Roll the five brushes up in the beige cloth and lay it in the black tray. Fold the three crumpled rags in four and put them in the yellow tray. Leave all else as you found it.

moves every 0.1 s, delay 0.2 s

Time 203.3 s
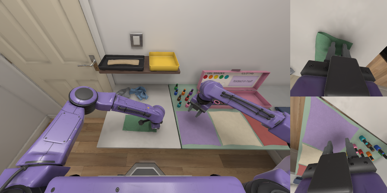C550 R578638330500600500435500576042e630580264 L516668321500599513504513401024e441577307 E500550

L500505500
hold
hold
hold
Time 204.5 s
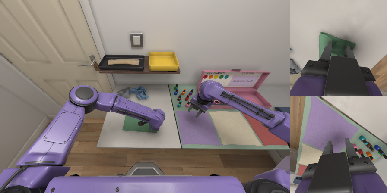C550 R578638330500600500435500576042e630580264 L516668322500597526501526403048e442575307 E500550

L499499505510500500500
L499500504509500500500
hold
hold
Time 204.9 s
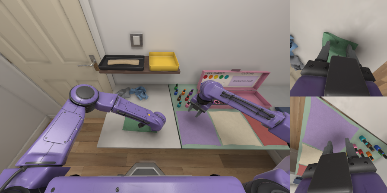C550 R578638330500600500435500576042e630580264 L516667323500594535501535406054e443574307 E500550

hold
hold
L499500502
L499497502501499500500
L499494502
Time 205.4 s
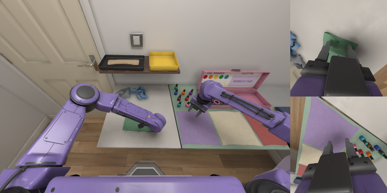C550 R578638330500600500435500576042e630580264 L516667324500592538500538408054e444573307 E500550

L500491501501497500500
L500492499499491499500
L500496498497485497497e502500500
L499499499496480496500e502502500
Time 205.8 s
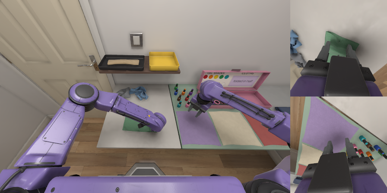C550 R578638330500600500435500576042e630580264 L516664324499592539504539408054e444571307 E500550

L499501500496478496500
L499501500496478496500
L500501499496478496500
L500500499496478496500e503502500
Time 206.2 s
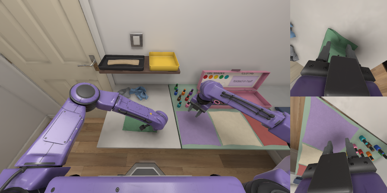C550 R578638330500600500435500576042e630580264 L516664324495594534525534410051e445572307 E500550

L500500499496478496497
L500501499496478496500
L501501499496478496500
L501501500496478496500e502503500
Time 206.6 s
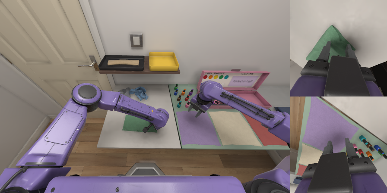C550 R578639330500600500435500576042e630580264 L515665323491596528550528418048e446572307 E500550

L501501500496478496500
L501501500496478496500
L502501500496478496500
L502502500496478496497
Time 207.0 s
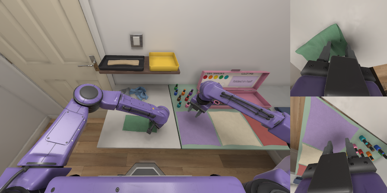C550 R578639330500600500435500576042e630580264 L516665323489597521571522433048e447573307 E500550

L502502500495478496500e501504500
L502502500496477496500
L503502501496478496500
L503502501496478496500e500503500
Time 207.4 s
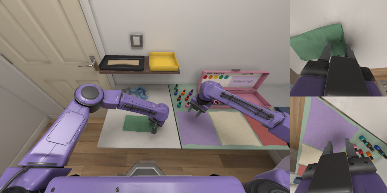C550 R578638330500600500435500576042e630580264 L517666323490599512589514457045e448573307 E500550

L503503501496478496500
L503503501496478495497
L503503501496478495500e497506501
L503503501496481496500
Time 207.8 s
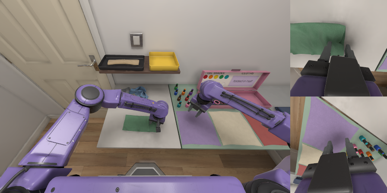C550 R578638330500600500435500576042e630580264 L518666324492600506597509478045e448574307 E500550

L503502501497486497500
L501502501499492499500
L501501500
L500500499500499500500
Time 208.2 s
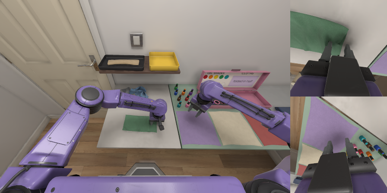C550 R578638330500600500435500576042e630580264 L519667324496600500600504499042e448575307 E500550

hold
hold
L500502500
L500504500
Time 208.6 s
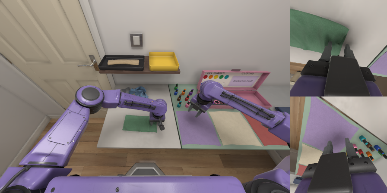C550 R578638330500600500435500576042e630580264 L519667324496600500600504501042e448575307 E500550

L500506500
L499506500
L499507500
L499506500
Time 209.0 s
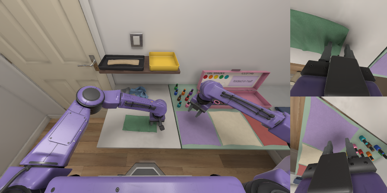C550 R578638330500600500435500576042e630580264 L519669324496600500600504501042e448576307 E500550

L500504500
hold
hold
L500501500500500500496
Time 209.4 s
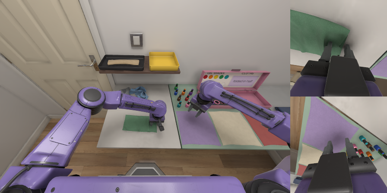C550 R578638330500600500435500576042e630580264 L519670324496600500600504501042e448577307 E500550

L499501500
L498501500500500500496
L497501500
L497501500500500500495
L496501500
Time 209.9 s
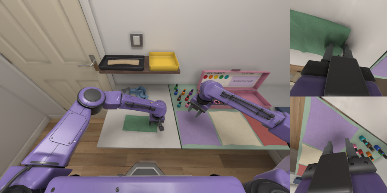C550 R578638330500600500435500576042e630580264 L518670324496600500600504501034e448577307 E500550

L496501500500500501496
L496501500
L496501500500500502495
L496501500
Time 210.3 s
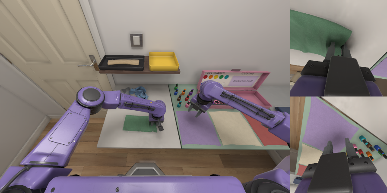C550 R578638330500600500435500576042e630580264 L517670324495600500600505501026e448576307 E500550

L497501500499500502496
L497501500
L497501500500500502495
L496501500
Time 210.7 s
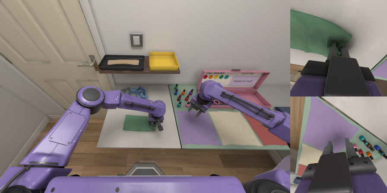C550 R578638330500600500435500576042e630580264 L516670324494600500600506501018e448576307 E500550

L496501500500500501496
L496501500e496502501
L496502500500500500497e496504500
hold
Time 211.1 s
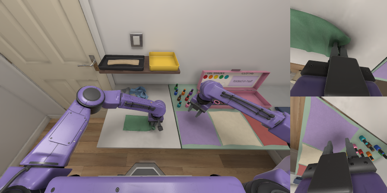C550 R578638330500600500435500576042e630580264 L515670324492600500600508501009e448576307 E500550

L497502500
hold
hold
hold
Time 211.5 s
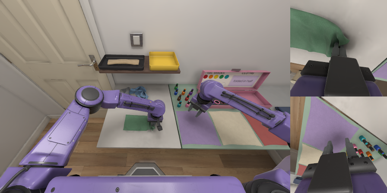C550 R578638330500600500435500576042e630579264 L514670324492600500600508501005e447576307 E500550

L498502500500500500497
hold
hold
L499503500500501500504
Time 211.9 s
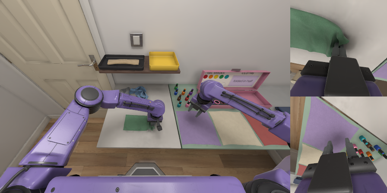C550 R578638330500600500435500576042e630579264 L514670324492600500600508501004e447575307 E500550

hold
hold
hold
hold
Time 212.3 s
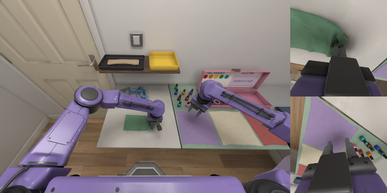C550 R578638330500600500435500576042e630580264 L514670324492600500600508500004e446575307 E500550

hold
L499500500
L500497500
L501492500
L502487500
L502484500500500499500
L500482500500499498500
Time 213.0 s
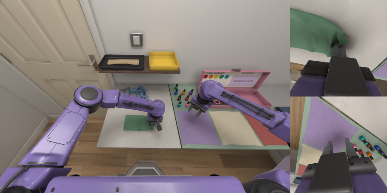C550 R578638330500600500435500576042e630579264 L514669324492600500600508500004e446575307 E500550

L497481501500499494500e482491501
L493480501500500491500e472493501
L489481501500500490500e465495500
L485482500500500490500
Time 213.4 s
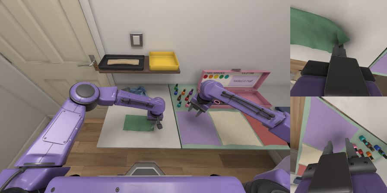C550 R578638330500600500435500576042e630579264 L514663324494600500600506501004e444571307 E500550

L484484500500499491500
L482486500499500492500
L482487501499500493500
L481488501499500493500
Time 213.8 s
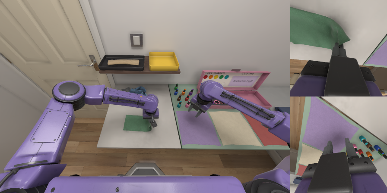C550 R578638330500600500435500576042e630580264 L510657324506600501600494501004e431569306 E500550

L484489501500500494500
L487492500500500496500
L493495500500500498500
hold
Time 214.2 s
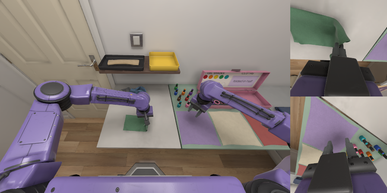C550 R578638330500600500435500576042e630580264 L504653324515599500599485501004e420567304 E500550

L499500500
hold
hold
L496499500500500498500
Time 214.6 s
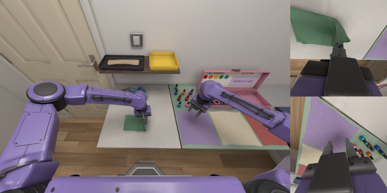C550 R578638330500600500435500576042e630580264 L502651324517599500599483501004e418567303 E500550

L493498501500500495500e484507495
L488497501500500491500e471512490
L484497501500501488500e462514485
L481497502501501486500
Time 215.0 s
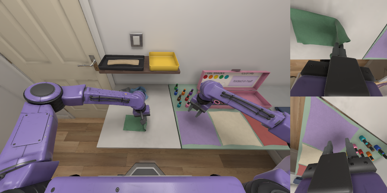C550 R578638330500600500435500576042e630580264 L500651325520598500598480501004e415567302 E500550

L480497502501501485500
L480498502501501485500
L481498502500501486500
L481499501500500486500
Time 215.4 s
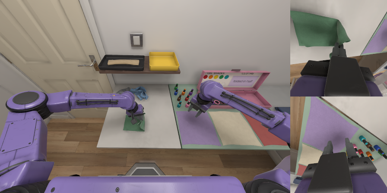C550 R578638330500600500435500576042e630580264 L494650325535593501594465500004e402572297 E500550

L480500501500500486500
L480502501500500487500
L480503502500500487500
L481506502500500488500
